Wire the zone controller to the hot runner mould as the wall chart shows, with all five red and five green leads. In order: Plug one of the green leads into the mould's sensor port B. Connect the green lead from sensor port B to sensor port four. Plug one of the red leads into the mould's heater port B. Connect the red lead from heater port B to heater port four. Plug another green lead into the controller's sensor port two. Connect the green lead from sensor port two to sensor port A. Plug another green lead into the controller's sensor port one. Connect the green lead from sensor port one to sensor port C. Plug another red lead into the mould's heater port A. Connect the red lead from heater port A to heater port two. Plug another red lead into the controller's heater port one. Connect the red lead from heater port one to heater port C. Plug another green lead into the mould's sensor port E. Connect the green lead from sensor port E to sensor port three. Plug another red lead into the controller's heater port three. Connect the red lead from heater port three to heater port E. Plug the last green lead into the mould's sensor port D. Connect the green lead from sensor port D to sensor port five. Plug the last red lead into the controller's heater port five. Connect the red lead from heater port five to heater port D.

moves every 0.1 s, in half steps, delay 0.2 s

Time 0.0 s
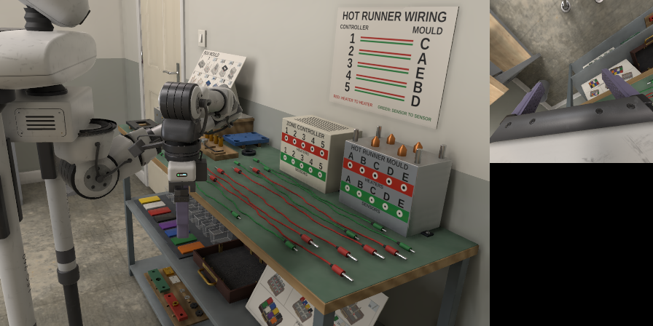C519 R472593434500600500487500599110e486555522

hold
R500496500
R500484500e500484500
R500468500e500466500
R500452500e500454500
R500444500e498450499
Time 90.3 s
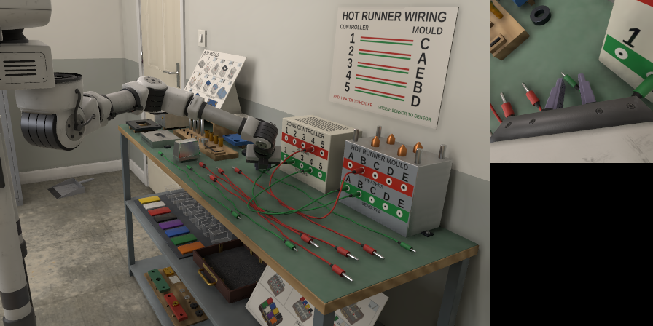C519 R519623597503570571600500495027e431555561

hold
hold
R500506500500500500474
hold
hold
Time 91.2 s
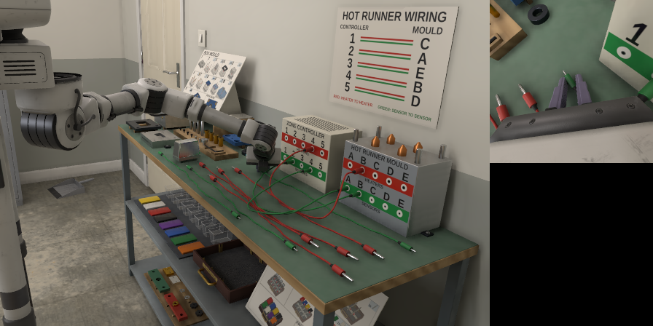C519 R520624597504570571600499494011e431555561

hold
R497496501
R497484501499502502500
R497462498499508502500
R497448493500514500500
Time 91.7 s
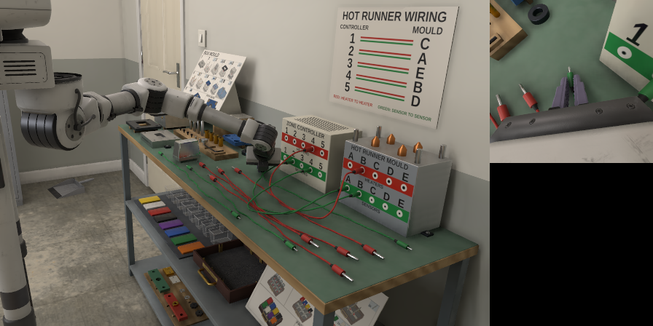C519 R519623598504570571600500494011e430555561

R495448489498522499500
R493456485497530501500
R491466484499536502500
R493476483500538500500
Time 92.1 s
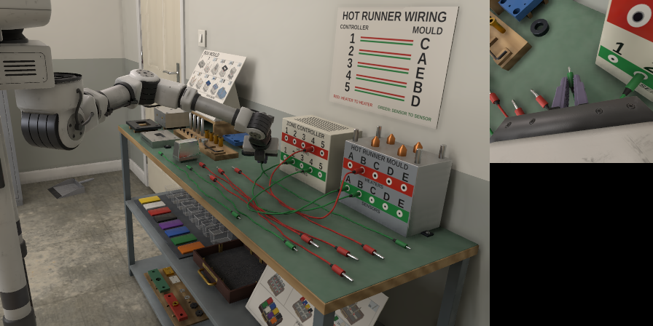C519 R518613595515571569598500479011e422548564

R497484483500538500500
R500490486500540500500
R504494488499540502500
R505498489497540501500e458492505
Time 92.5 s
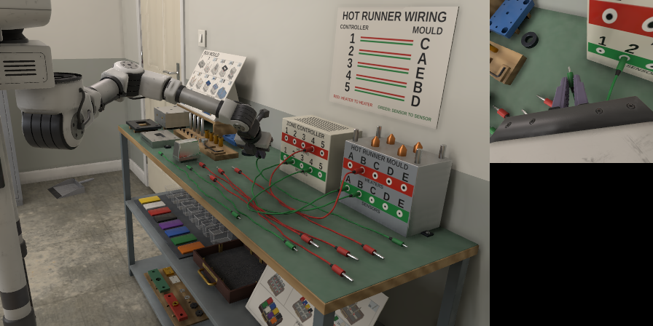C519 R518608592533570563588501453011e411543566

R510502492498540499500e462490503
R515506496498540499500e472498502
R521508498500538500500
R528508502499536502500
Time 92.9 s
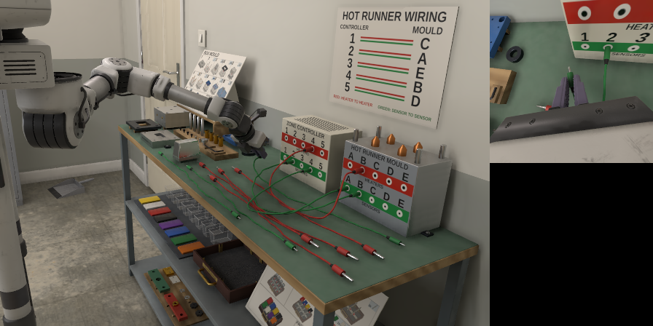C519 R520609590549571550571500430011e404542566

R536512508500532500500
R540510513500526500500
R534510514500516500500
R525506513500508500500
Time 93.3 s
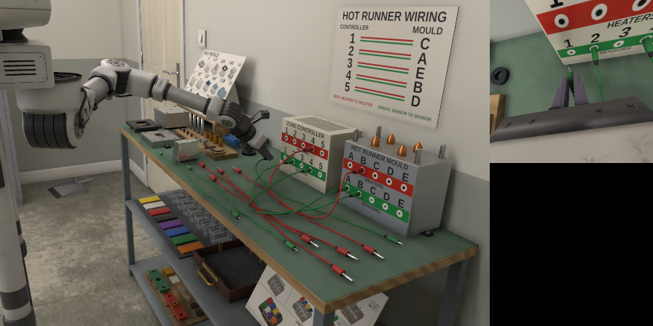C519 R526611592559571538553501416011e405544567

R515504506
hold
hold
hold
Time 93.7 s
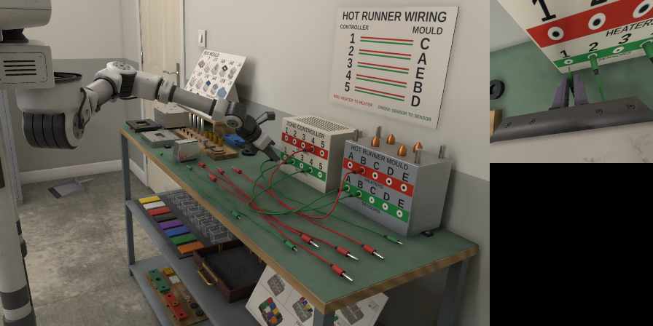C519 R530612593561571536550501414011e407545566

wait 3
R505498503499502502500
R510498507
R513498506
R513500506
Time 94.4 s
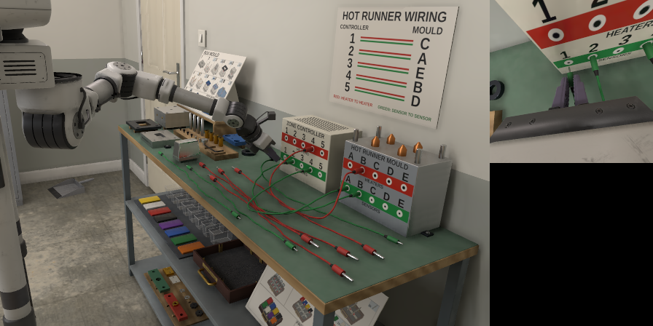C519 R531611594560572535550500413011e409545566

R512500508
R513500509
R515500510
R518500510
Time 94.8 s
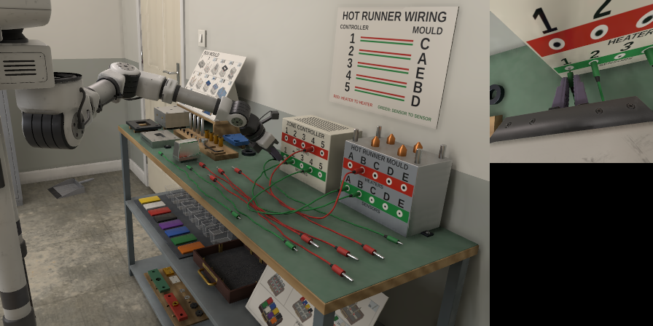C519 R533611595560572535550500413011e411545566

R516500511
R518500513e517500497
hold
R510500507
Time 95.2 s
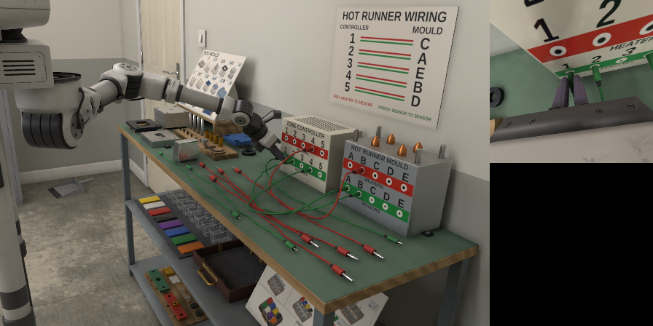C519 R535611596560573534550500413011e413546565

R505500503
R498500499
R497500498
hold
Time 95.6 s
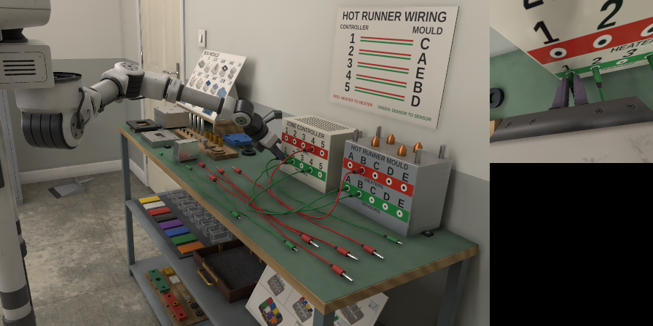C519 R535611596560572535550501413011e413545566

hold
hold
hold
R497500498500502500510
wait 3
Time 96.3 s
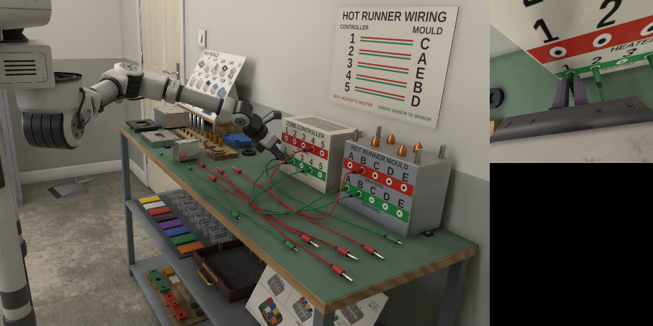C519 R535611596561571535549500413011e412545566

hold
hold
R497488498
R492474494
R487454484500504500500
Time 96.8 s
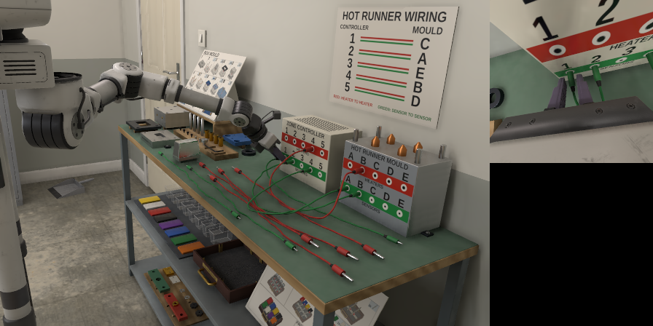C519 R535611596561571535549500413021e412545566

R483440471500508500500
R483426454500514500500
R486422436499520502500
R495430419499526502500
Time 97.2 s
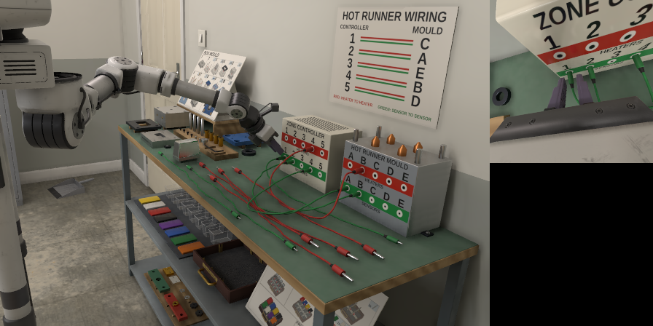C519 R532601591562571533546501411021e406537565

R506444404500530500500
R517460398500532500500e498474492
R527474395500534500500
R536484391500534500500
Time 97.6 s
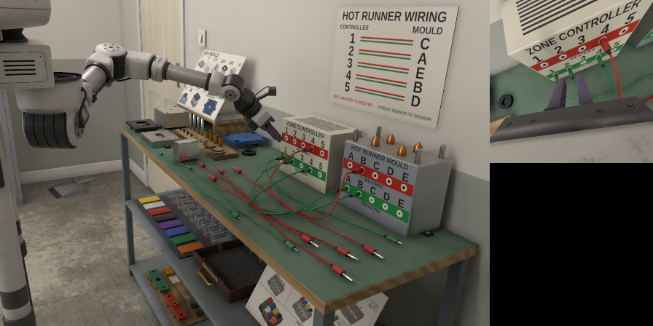C519 R531587574567571521528501404021e403530563

R540492394500532500500
R544496394500532500500
R546500395500532500500
R549504398500532500500
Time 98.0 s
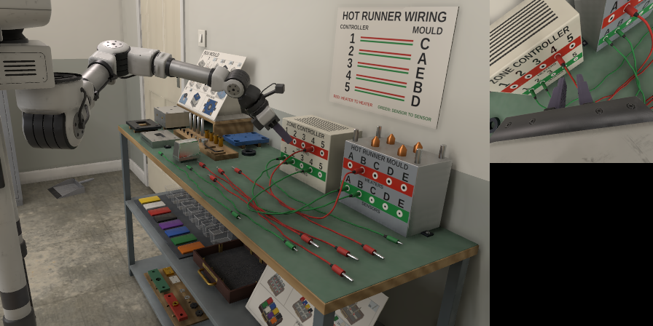C519 R538584552570571505505502400021e410530563

R551506399501532498500
R552508400501532498500
R555510399500532500500
R558512402500530500500
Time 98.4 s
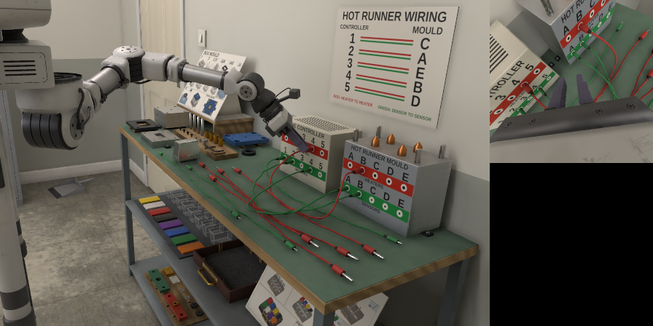C519 R548585530570571489482502402021e422535561

R559516405500530500500
R559522407501528498500
R560528410501528498500
R562538414500526500500
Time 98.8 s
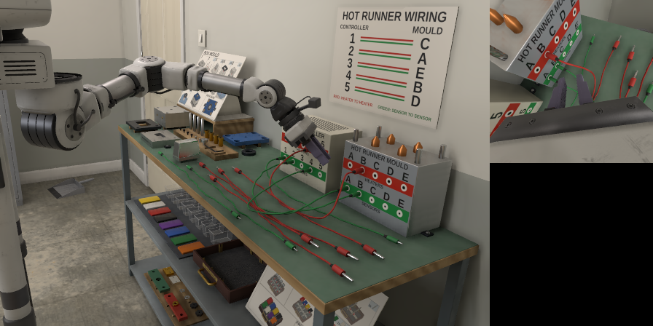C519 R560588510565571474461503408021e439542556

R565546421500524500500
R565558431501520498500
R561564443501516498500
R551564458500512500500
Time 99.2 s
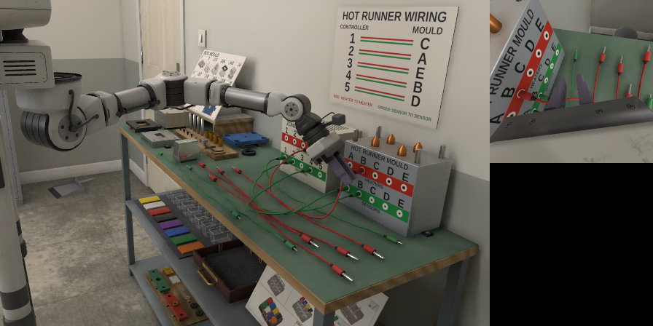C519 R573596493560571463445503417021e455552546

R542558471500508500500
R530546484501504498500
R518532491501502498500
R509516497
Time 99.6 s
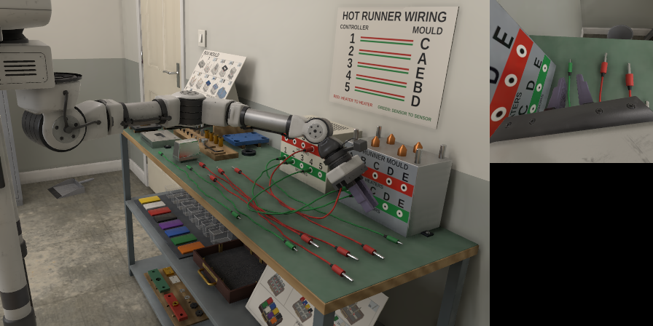C519 R583609484557571458438503421021e465562537

hold
hold
R499500502
hold
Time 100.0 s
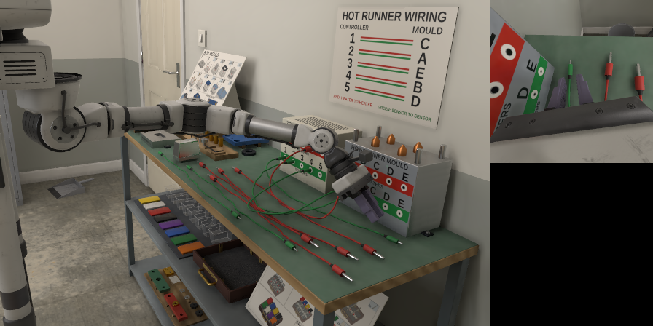C519 R585612484557571458438504422021e466563536

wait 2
R508506496500504500500
R516512491500506500500
R526524484499508502500
R533530481500510500500
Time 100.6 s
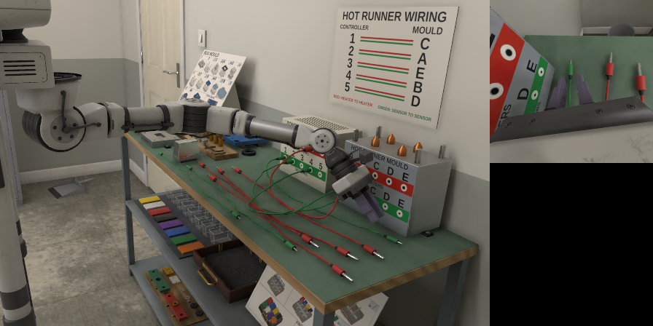C519 R587613483556571457436504423021e467565534

R531534480500510500500
R525532485500508500500
R516526491
R509518494500502500500
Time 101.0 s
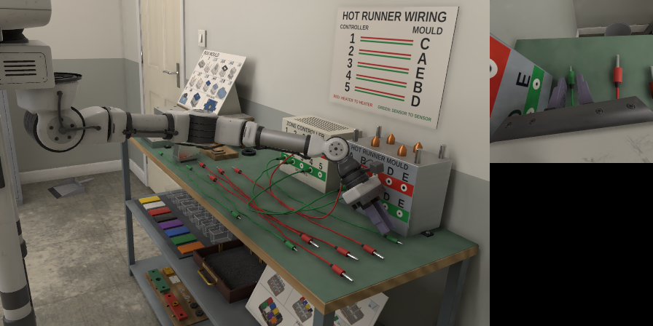C519 R593619479553571453431503428021e473570524

R505512496
R501508498
hold
hold
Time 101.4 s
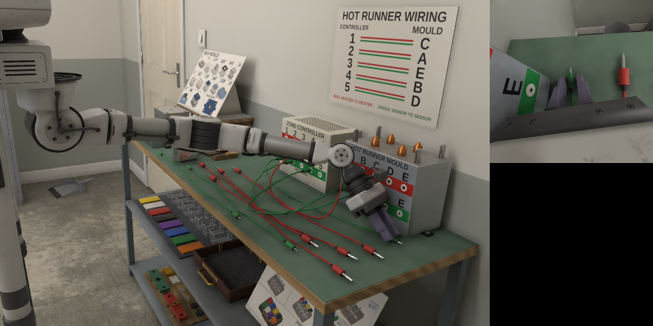C519 R594622479552571453430503428021e474572521

R500500500
R500500500500500500479
hold
hold
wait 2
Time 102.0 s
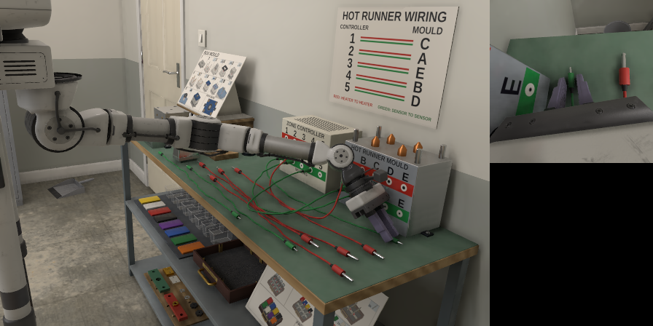C519 R594622479552571453431503428015e474572521

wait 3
R500490500
R497480501500498500500
R488464499500492500500
R477456498500484500500
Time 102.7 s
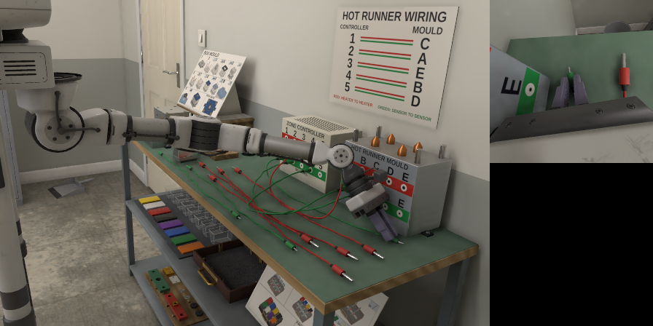C519 R594621479552571453431503428011e474571522

R465452498500476500500
R454460500498470499500
R447470500498464499500
R443478502500462500500
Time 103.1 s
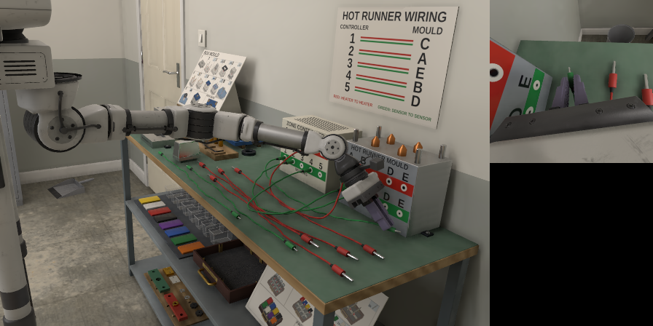C519 R588613478558571460441504419011e468560533

R446484504499460502500
R450488509497460501500
R455492513497460501500
R463494515497460501500
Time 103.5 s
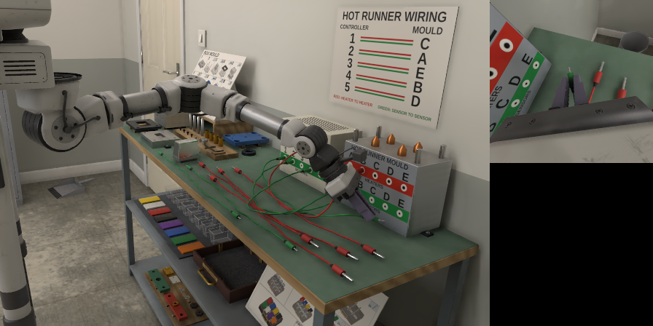C519 R577609479567571477464503407011e462544539

R472496519497458501500
R480496525500458500500
R488498531500460500500e505492493
R497502537498460499500
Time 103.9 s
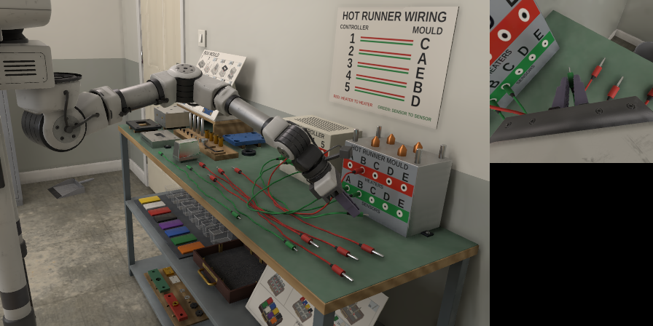C519 R569608483570571496492502400011e460542540

R506504543498460499500
R514506546500460500500
R524506550500462500500
R530508555500462500500
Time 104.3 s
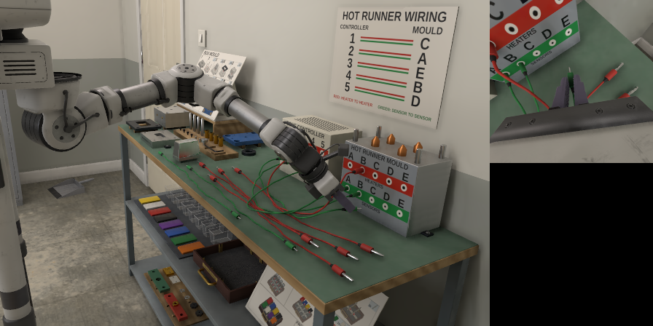C519 R569608491569571515521501402011e462543538

R536510554500468500500
R539508549500476500500
R534506536500486500500
R526506523500492500500
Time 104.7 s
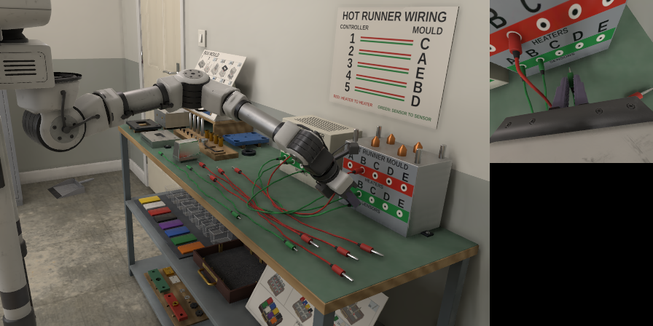C519 R576610501563571531544501410011e467546533

R513502509
R505500503
hold
hold
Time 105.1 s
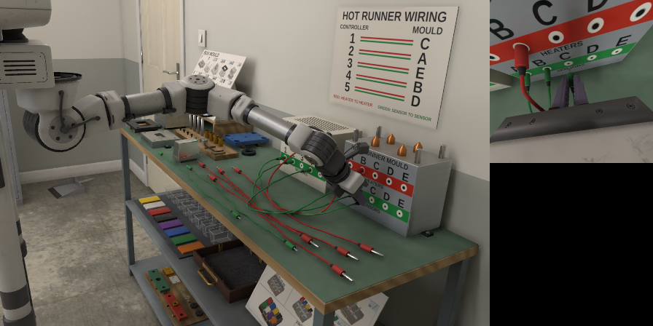C519 R581611506561571535549501413011e469548531

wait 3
R502502501500498500500
R506502502500496500500
R509502504
R513500506
R513500509
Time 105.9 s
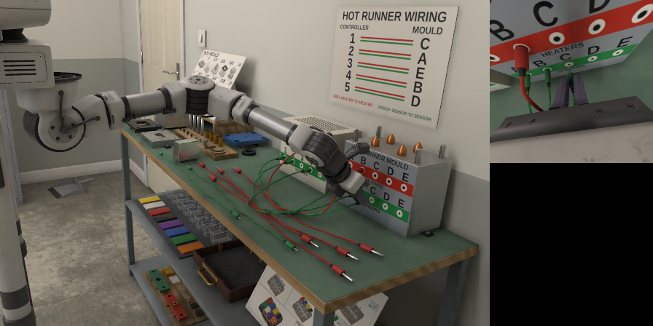C519 R581611506560571536550500414011e470549530

R514500507
R516500509
R518502510
R516500511
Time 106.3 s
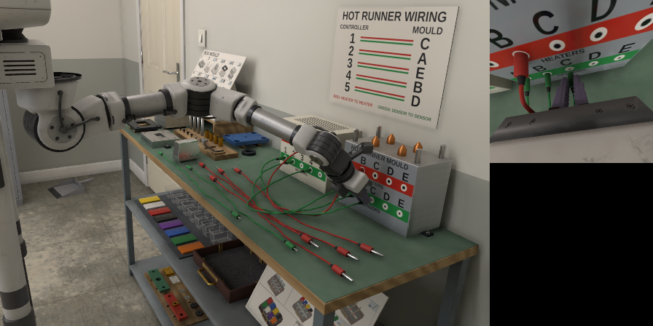C519 R584611507560572536551501414011e471549528

R518500513
R518500513
R512500508
R503500502e497490501
